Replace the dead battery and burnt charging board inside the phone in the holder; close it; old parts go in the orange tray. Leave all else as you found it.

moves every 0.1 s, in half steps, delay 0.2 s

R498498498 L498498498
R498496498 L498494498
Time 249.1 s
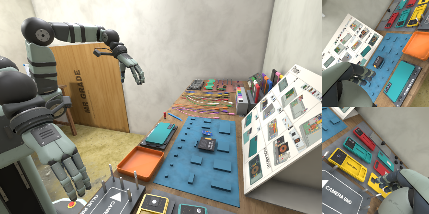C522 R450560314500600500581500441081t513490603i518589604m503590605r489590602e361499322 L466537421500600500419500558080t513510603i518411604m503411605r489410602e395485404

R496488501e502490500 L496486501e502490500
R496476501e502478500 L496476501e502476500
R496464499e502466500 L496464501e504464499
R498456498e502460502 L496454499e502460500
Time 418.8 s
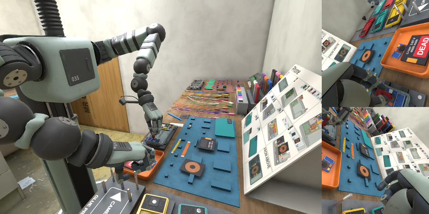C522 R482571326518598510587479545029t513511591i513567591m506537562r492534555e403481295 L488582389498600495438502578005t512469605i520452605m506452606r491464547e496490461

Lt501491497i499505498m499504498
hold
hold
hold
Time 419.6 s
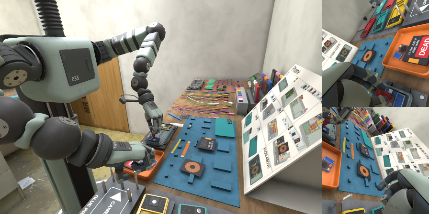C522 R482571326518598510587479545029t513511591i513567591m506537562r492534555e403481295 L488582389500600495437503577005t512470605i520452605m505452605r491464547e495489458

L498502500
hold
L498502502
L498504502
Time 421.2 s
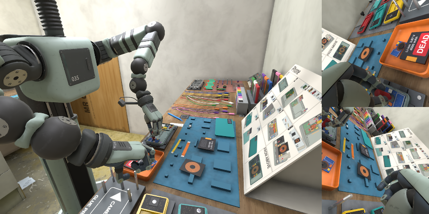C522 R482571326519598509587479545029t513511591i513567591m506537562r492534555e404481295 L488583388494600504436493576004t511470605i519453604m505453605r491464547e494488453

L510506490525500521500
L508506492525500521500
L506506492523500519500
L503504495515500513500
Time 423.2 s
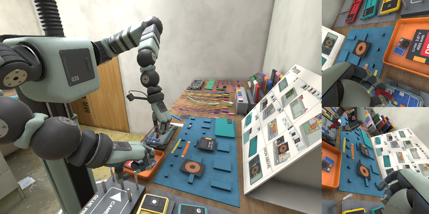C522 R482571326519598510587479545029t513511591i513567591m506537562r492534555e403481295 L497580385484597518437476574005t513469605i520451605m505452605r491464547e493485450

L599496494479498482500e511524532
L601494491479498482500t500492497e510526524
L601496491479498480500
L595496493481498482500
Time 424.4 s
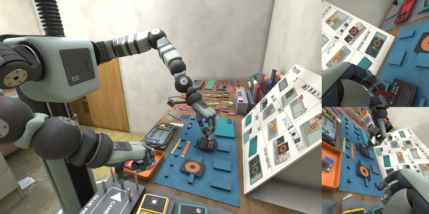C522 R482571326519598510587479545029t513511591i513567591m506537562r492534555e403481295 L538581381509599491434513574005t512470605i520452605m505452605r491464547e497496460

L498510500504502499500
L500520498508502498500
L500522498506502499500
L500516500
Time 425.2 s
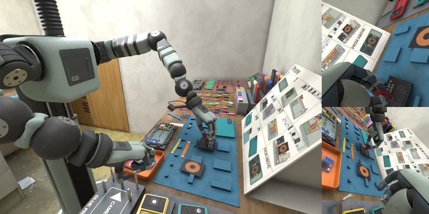C522 R482571326519598510587479545029t513511591i513567591m506537562r492534555e404481295 L538585380510599494435511575005t512470605i520452605m505452605r491464547e497498456

L498480502t501489497i498506498
L498472502t501492497m500503499
L497478503i499506498
hold
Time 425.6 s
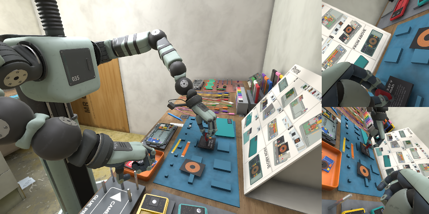C522 R482571326518598510587479545029t513511591i513567591m506537562r492534555e403481295 L538582380509599494435510575005t512470605i519452605m505452605r491464547e497496457

L498496502t501491497
Lt501489497m500504498
Lt501488496i499507497m500505498
hold
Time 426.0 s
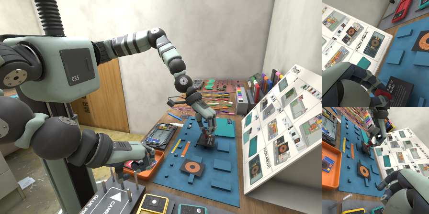C522 R482571326518598510587479545029t513511591i513567591m506537562r492534555e403481295 L538581381509599494435510575005t512470604i520452605m505452605r491464547e496495457

Lt502488496
hold
hold
L491488506
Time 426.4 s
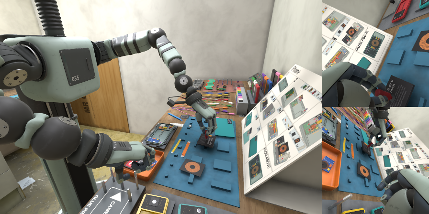C522 R482571326519598510587479545029t513511591i513567591m506537562r492534555e403481295 L538581381509599494435510575004t512469605i520452605m505452605r491464547e496495457

L478480511e500492516
L449484526500498500500
L421494539500496500500
L404498547500494500500
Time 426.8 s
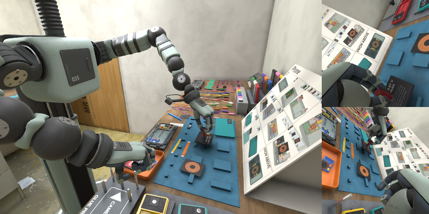C522 R482571326518598510587479545029t513511591i513567591m506537562r492534555e403481295 L533578383509599495435510575004t512469605i520452605m505452605r491464547e496493461

L401500549
L399500550500496500500e497490530
L400500548500494500500e497492523
L404500547
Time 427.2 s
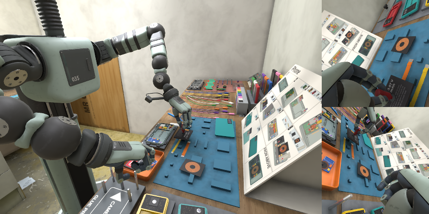C522 R482571326519598510587479545029t513511591i513567591m506537562r492534555e403481295 L512578393510599495432511573004t512469605i520452605m505452605r491464547e495489469

L413504540500496502500
L441512528
L473520514
L491516506
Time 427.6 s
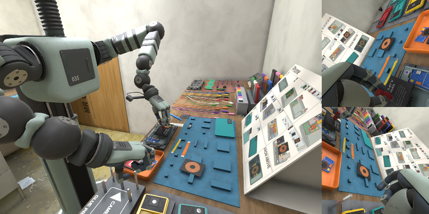C522 R482571326519598510587479545029t513511591i513567591m506537562r492534555e403481295 L495579400510599495430511571004t512469605i520452605m505452605r491464547e495488469

hold
hold
hold
hold
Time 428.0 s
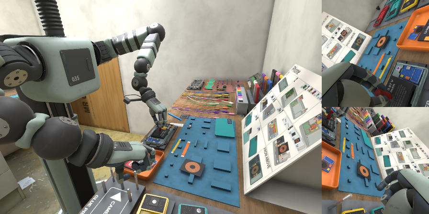C522 R482571326518598510587479545029t513511591i513567591m506537562r492534555e403481295 L494581401510599495430510571004t512469605i520452605m505452605r491464547e495489468

hold
L501504504
L503508503498500502500
L501508504
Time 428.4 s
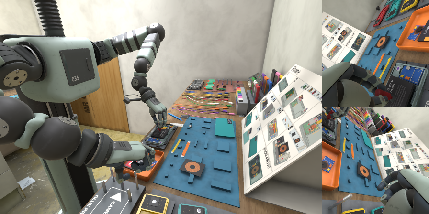C522 R482571326519598510587479545029t513511591i513567591m506537562r492534555e403481295 L494582401510599495430510571004t512469605i520452605m505452605r491464547e495489468

L499506504498500500500
L498508502
L498510502
hold
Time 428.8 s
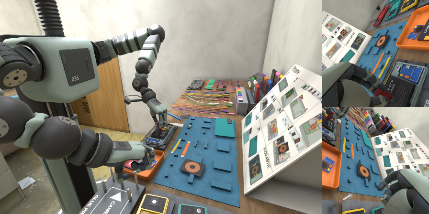C522 R482571326519598510587479545029t513511591i513567591m506537562r492534555e404481295 L494583401509599494430511570004t512469605i520452604m505452605r491464547e496491470

hold
hold
L499504504
L499500504
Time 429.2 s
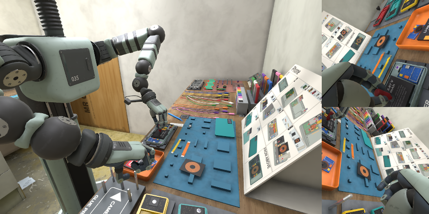C522 R482571326519598510587479545029t513511591i513567591m506537562r492534555e404481295 L494583401509599494430511570004t512469605i520452604m505453605r491464547e496491470

L498496502
L498494502
L498494502
Lt503487496m500505497
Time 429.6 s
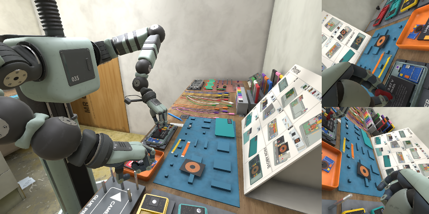C522 R482571326518598510587479545029t513511591i513567591m506537562r492534555e404481295 L494582401508599494430510571004t512470605i520452605m505452605r491464547e496490470

hold
hold
L497494503498502500500
hold
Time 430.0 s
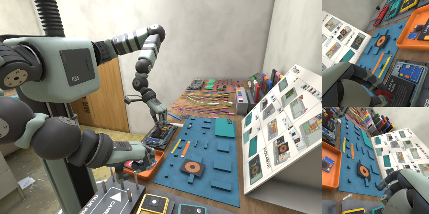C522 R482571326518598510587479545029t513511591i513567591m506537562r492534555e403481295 L494582401508599494430510571005t513470605i520452605m506452605r491464547e496490470

L497496503498500502500
L498500502
L498504502
L498506502
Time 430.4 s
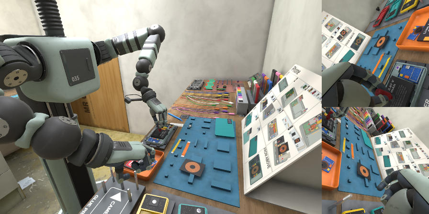C522 R482571326519598510587479545029t513511591i513567591m506537562r492534555e403481295 L494582401507600493430510571004t513469605i520452605m506452605r491464547e495490471

hold
hold
L498496502
L498490502
L498490500
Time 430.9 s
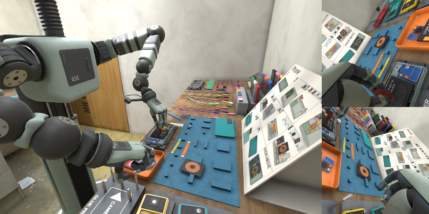C522 R482571326519598510587479545029t513511591i513567591m506537562r492534555e404481295 L494582401507599493430510571004t512469605i520452605m506452605r491464547e495490472

hold
hold
hold
hold
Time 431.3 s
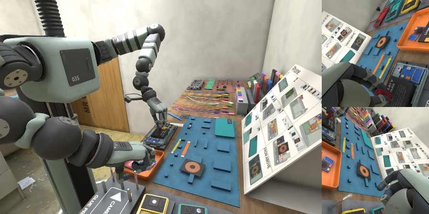C522 R482571326518598510587479545029t513511591i513567591m506537562r492534555e403481295 L494581401507600493430510571004t513469605i520452605m506452605r491464547e495489471

L501504504498504500500
L501508504496508501500
L501508504
L499506504e502516510
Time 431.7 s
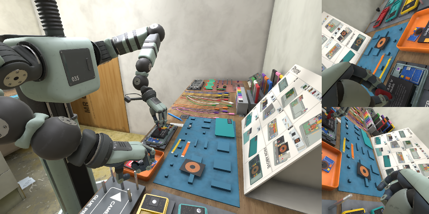C522 R482571326519598510587479545029t513511591i513567591m506537562r492534555e403481295 L494582401507599493431510572004t513469605i520452605m506452605r491464547e495491474

L498506502e502514508
L500506502
L500506502
hold
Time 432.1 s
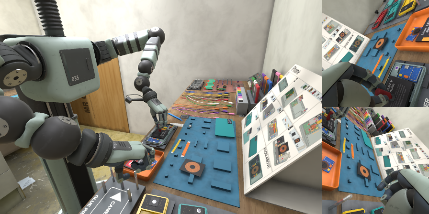C522 R482571326519598510587479545029t513511591i513567591m506537562r492534555e404481295 L494583401507599491433511573004t513469605i520452605m506452605r491464547e496493476

L498506502
hold
hold
L498498502
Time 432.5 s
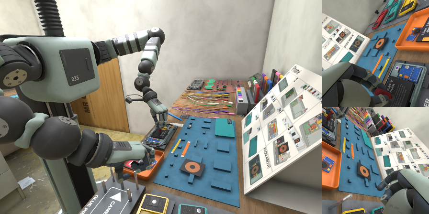C522 R482571326519598510587479545029t513511591i513567591m506537562r492534555e404481295 L494583401507599491433511573004t513469605i520452605m506452605r491464547e496493476

L497492503
L497492503
hold
hold
L498496500500500500500
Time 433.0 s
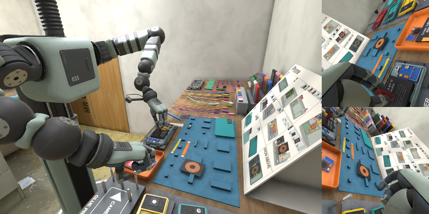C522 R482571326518598510587479545029t513511591i513567591m506537562r492534555e403481295 L494582402506599492433510573005t513469605i520452605m506452605r491464547e495492476

hold
Lt501488495i498508497m499505498
hold
L496500501505500495500
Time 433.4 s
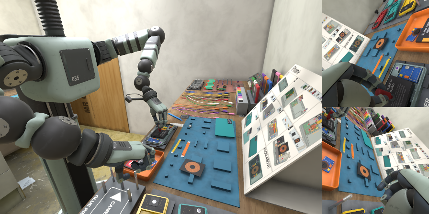C522 R482571326518598510587479545029t513511591i513567591m506537562r492534555e403481295 L494582401506599492433510573005t513469605i520452605m506452605r491464547e495492475

L494502499508502490500
L496504499506502490500
L498506500
L498506502
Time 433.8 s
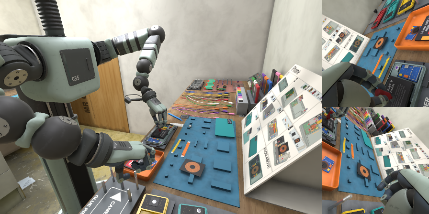C522 R482571326519598510587479545029t513511591i513567591m506537562r492534555e403481295 L494582401510599495434511574004t512469604i520452605m505452605r491464547e496491470

L499508504
hold
hold
L498506502
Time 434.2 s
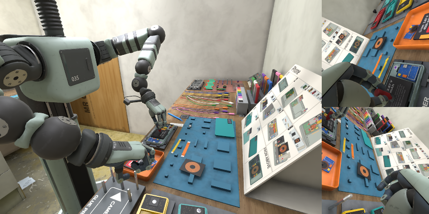C522 R482571326519598510587479545029t513511591i513567591m506537562r492534555e404481295 L494583401512599495434511574004t512469604i520452605m505453605r491464547e496491470

hold
L500506502502500502500
L503504497510500510500
L507502494521500518500
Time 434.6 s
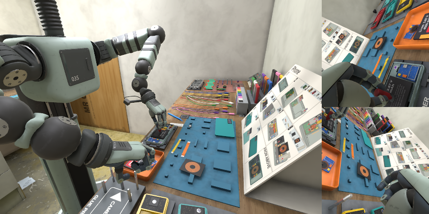C522 R482571326519598510587479545029t513511591i513567591m506537562r492534555e404481295 L494583401512599495434511574004t512469604i520452605m505453605r491464547e496491470

L508502492525500521500
L508504490525500521500
L508504490523500521500
L510504490524500523500
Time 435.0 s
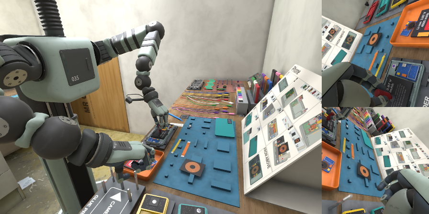C522 R482571326519598510587479545029t513511591i513567591m506537562r492534555e404481295 L495583400500600509434493574004t512470604i520453604m505453605r491464547e495486462

L508504492526500523500
L506504492523500521500
L503502495513500513500
L500500500
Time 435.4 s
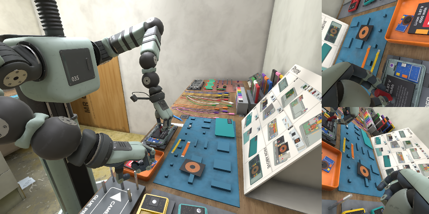C522 R482571326519598510587479545029t513511591i513567591m506537562r492534555e404481295 L497583398484595526436470571004t512470604i520453604m505453605r491464547e493484454

L497494505498500498500
L495486507494500493500
L494480508489500488500
L492478508485500487500e502492534
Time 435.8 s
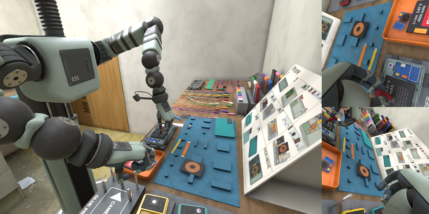C522 R482571326518598510587479545029t513511591i513567591m506537562r492534555e403481295 L497582398482594529437466570004t512470604i520453604m505453605r491464547e493483454

L494484508488500492500e502498526
L497494505495500497500t502491498i499504499m500503499e502502510
Le502504500
hold
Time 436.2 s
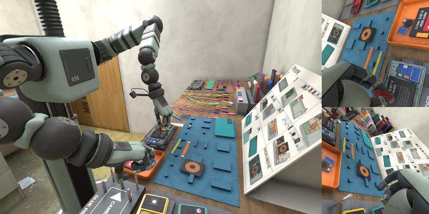C522 R482571326519598510587479545029t513511591i513567591m506537562r492534555e403481295 L496579398488597521435476572004t512470604i520453604m505453605r491464547e493482458

Ri500501500
Rt513506503i500507503m499500505r500500501
Rt534522501i501523506m498509527r500499513
Rt543540491i504538500m497545543r497521540
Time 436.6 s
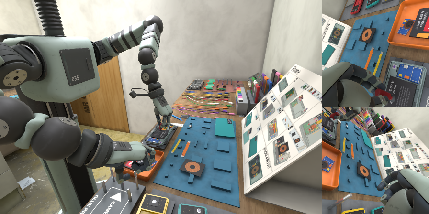C522 R482571326519598510587479545029t513511591i513568591m506537562r492534555e404481295 L496579398488597521435476572005t512470605i520452605m505452605r491464547e493482458

Rt533553478i507539490m498582523r494564539
Rt506554471i507525489m500581494r494582514
Rt492539476i506511492r497563489
Rt487521486i503506494m501510493
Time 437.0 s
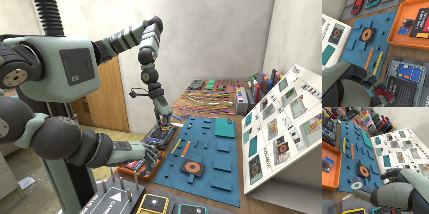C522 R482571326519598510587479545035t563557580i518611590m502599605r487573602e404481295 L496579398488597521435476572005t512470605i520452605m505452605r491464547e493482458

Rt492505498i499495505m500493505r500508493
Rt494489509i493469520m499463516r500484509
Rt490476513i492441523m500427500r503442511
Rt480466508i496434512m502425469r506421483
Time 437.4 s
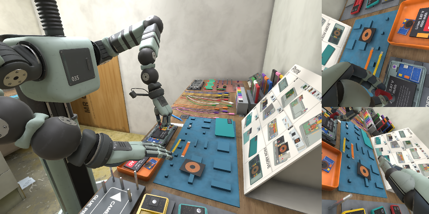C522 R482571326519598510587479545019t550585563i521614588m503619595r486617587e404481295 L496579398488597521435476572005t512470605i520452605m505452605r491464547e493482458

Rt474464497i499456501m503453461r505440461
Rr503475463
Ri500495499
Ri500497499m500499495r500499494
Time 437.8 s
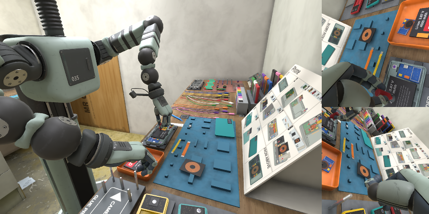C522 R482571326519598510587479545000t527547571i514546606m505538570r491535568e404481295 L496579398488597521435476572005t512470605i520452605m505452605r491464547e493482458

R499498504t497497499i500496499m500500496r500500496 L501498504
R501500520 L513498511496510499500
R503504540502500498500 L529498520489520496500
R509510568502498498500 L539498528485528497500
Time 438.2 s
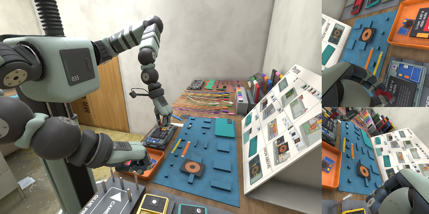C522 R482571326519598510587479545000t519538568i514542605m505536563r491534557e404481295 L497579398489597521436476573005t512470605i520452605m505452605r491464547e493482461

R512512590501496496500i500499500 L544498533483532498500
R513514604501496496500 L548496532483532496500
R514516606503496495500 L546496531483532496500
R512516606503496495500 L546496529483534496500
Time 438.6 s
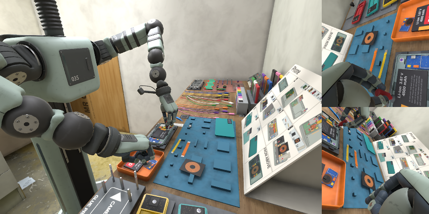C522 R484574342520597511586477546000t518537568i514540605m505536563r491534556e415482298 L505579404494599513452486587005t512470605i520452605m505452605r491464547e494486477

R512514606503496495500 L546496529485534495500t500491498
R514516608503496495500e584532544 L546496531485534495500
R514516608503496495500e581536549 L546496531483534496500t500490497i498506498
R514516606503498493500 L546498531483532496500
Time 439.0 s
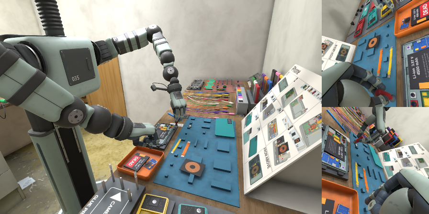C522 R488577364523596514584473548000t518537568i515539604m505536563r491534556e433487305 L516579409498600502474498597005t512470605i520452605m505452605r491464547e492491488

R513514604503496493500 L546498529483532496500t501489496m500504498
R513514600503496495500 L541504528485532495500t502488496m500505498
R511514592503496495500 L534510523487530497500t502490497m500504498
R506516564 L522518514491518498500t502489496i499507497m500505498
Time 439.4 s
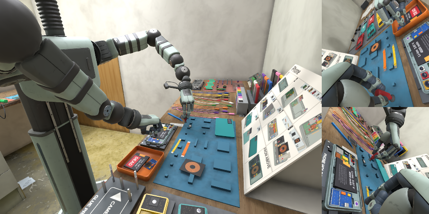C522 R491581387526595516581469550000t518537568i515539604m505536563r491534556e449494319 L526579415500599489498511599005t511469605i519452605m505452605r491464547e492495492

R504516536 L510522506t501492497i499506498m500503498
R501508512 L500516500
L498504498i499505498
Lm500503499
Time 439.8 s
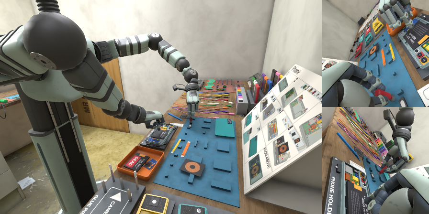C522 R493584399527595517580468550000t518537568i515539604m505536563r491534556e455498326 L530583418499599484509516598005t512470605i519452605m505452605r491464547e493499490

R498500498
hold
hold
L497498497
